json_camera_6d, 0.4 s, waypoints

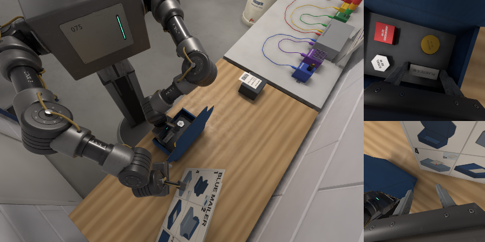R -51 218 723, 23 18 96, 4 98 -19, 58. L -68 85 946, 20 56 80, -63 70 -33, 82. Base. Camera 927, -2 -44 -90
{"right": {"position": [-0.051, 0.218, 0.723], "rotation": [0.972, -0.083, -0.219, 0.041, 0.981, -0.190], "gripper": 0.058}, "left": {"position": [-0.068, 0.085, 0.946], "rotation": [0.751, 0.437, -0.496, -0.629, 0.703, -0.333], "gripper": 0.082}, "base": [0.000, 0.000, 0.000]}

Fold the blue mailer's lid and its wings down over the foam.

{"right": {"position": [-0.051, 0.218, 0.723], "rotation": [0.972, -0.083, -0.219, 0.041, 0.981, -0.190], "gripper": 0.059}, "left": {"position": [-0.066, 0.060, 0.903], "rotation": [0.763, 0.423, -0.489, -0.615, 0.709, -0.346], "gripper": 0.058}, "base": [0.000, 0.000, 0.000]}
